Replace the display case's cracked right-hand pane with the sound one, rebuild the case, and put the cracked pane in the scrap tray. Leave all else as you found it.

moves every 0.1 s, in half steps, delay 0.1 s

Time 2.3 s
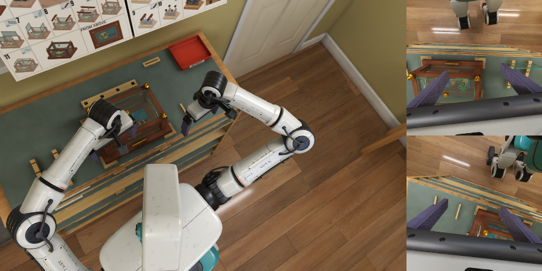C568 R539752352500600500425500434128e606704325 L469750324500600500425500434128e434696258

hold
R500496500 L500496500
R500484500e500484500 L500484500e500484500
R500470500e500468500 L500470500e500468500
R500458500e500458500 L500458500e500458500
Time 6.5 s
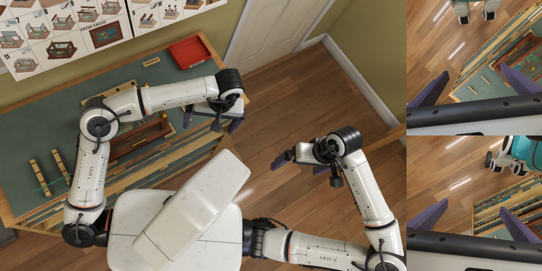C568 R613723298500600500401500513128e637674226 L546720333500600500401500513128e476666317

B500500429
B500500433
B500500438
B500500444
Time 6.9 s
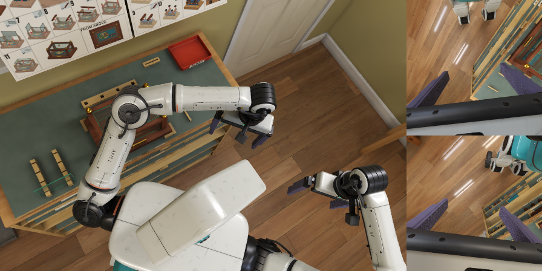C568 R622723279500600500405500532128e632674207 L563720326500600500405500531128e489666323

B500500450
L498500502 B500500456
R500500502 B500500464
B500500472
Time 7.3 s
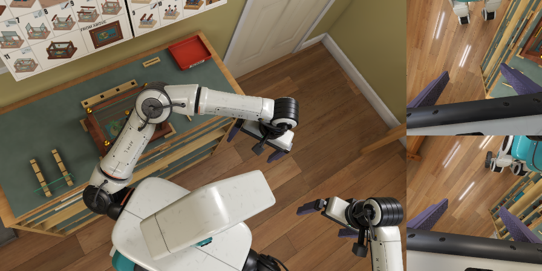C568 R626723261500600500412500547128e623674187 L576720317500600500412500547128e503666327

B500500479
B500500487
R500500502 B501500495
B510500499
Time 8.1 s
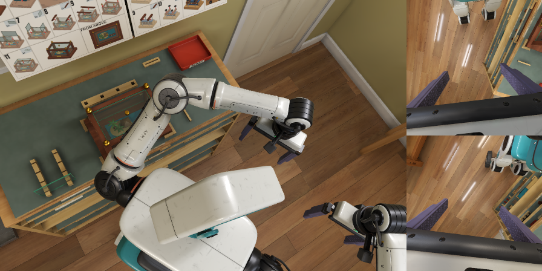C568 R633723266500600500415500552128e628674195 L586720324500600500415500552128e514666340

L498500498 B533500500
B515500500
B502500504
B497500511
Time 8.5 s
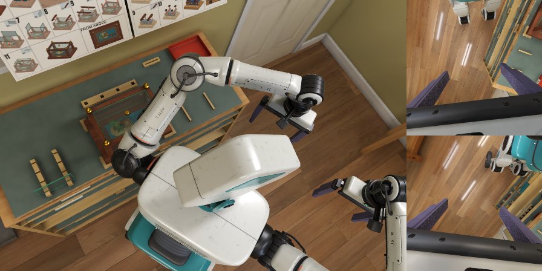C568 R640723277500600500415500552128e633674204 L592721335500600500414500552128e519666348

B498500521
B500500530
L499500504 B501500539
L498500502 B501500548
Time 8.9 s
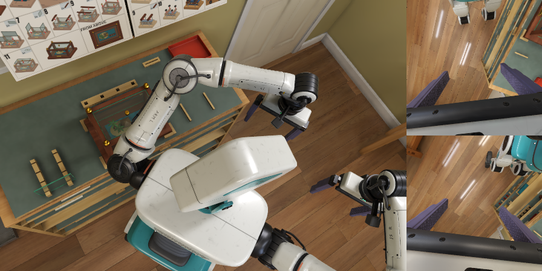C568 R638723282500600500412500547128e636674209 L587720337500600500412500547128e514666347

B500500555
R500500502 B500500561
R500500502 B500500567
B500500572
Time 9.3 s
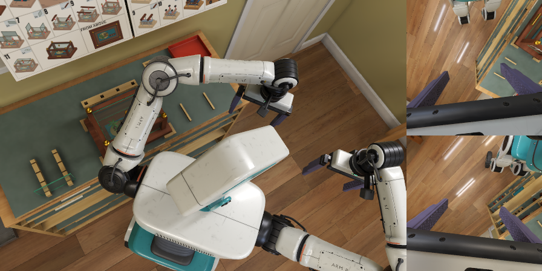C568 R633723302500600500404500530128e646674233 L572720347500600500404500529128e496666342

R498500502 L498500500 B500500576
B500500578
B500500580
B500500580
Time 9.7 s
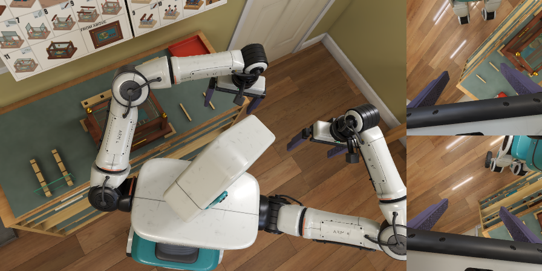C568 R623723323500600500400500510128e649673255 L554721354500600500400500509128e483666335

B500500579
B500500577
B500500574
B500500569
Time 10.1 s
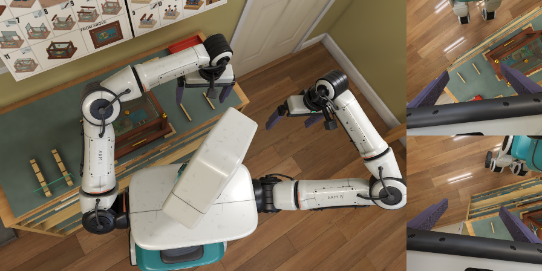C568 R604723346500600500402500482128e647673290 L529721357500600500402500482128e464666318

B500500564
B500500558
B500500551
R502500500 B500500543
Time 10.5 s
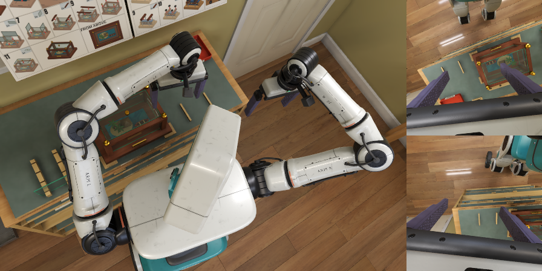C568 R587723358500600500407500464128e640673311 L511721356500600500407500464128e455666305

L502500500 B500500534
R502500498 B500500525
B500500516
R502500498 L502500500 B500500507
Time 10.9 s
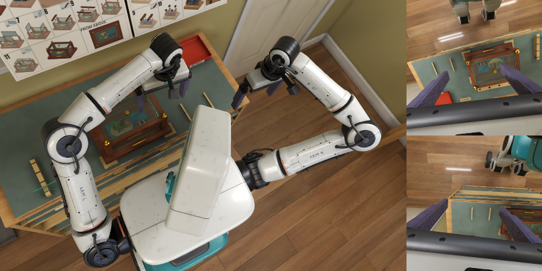C568 R578723363500600500411500455128e636674320 L503721354500600500411500455128e452666299

hold
hold
hold
hold
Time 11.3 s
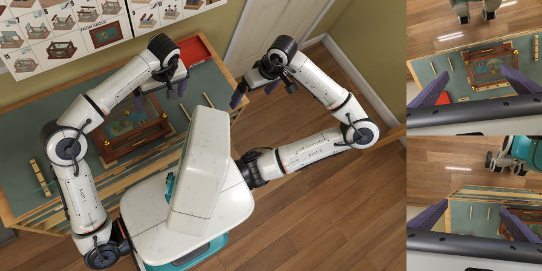C568 R577723363500600500411500455128e636674320 L503721353500600500411500454128e453666299

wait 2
R502500500500504500500
R502500500500508502500
R504502501499512504500
R506502503499516504500
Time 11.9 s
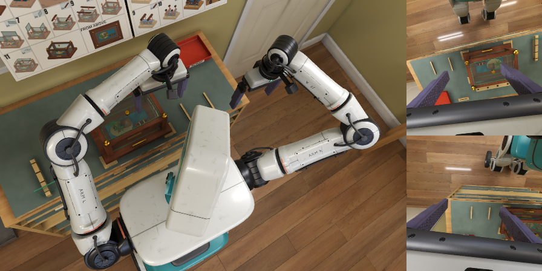C568 R578723363499600500410499457128e636674320 L503721353500600500411500454128e453666299

R506502503499520504500e510514501
R506502503499524506500
R508504503497528506500
R508506501497532508500e514520500
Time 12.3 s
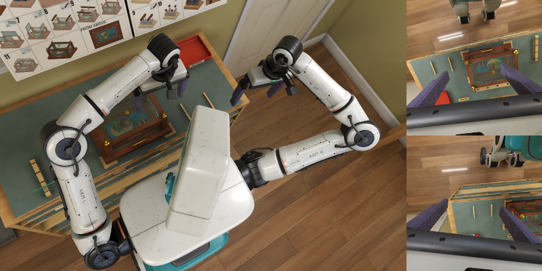C568 R579723364495600500404495474128e639677319 L503721354500600500411500454128e453666299

R508506501497534510500e518528502
R510506503495538509500e518528500
R508508503493540509500e516526500
R508510503493544509500e516528502
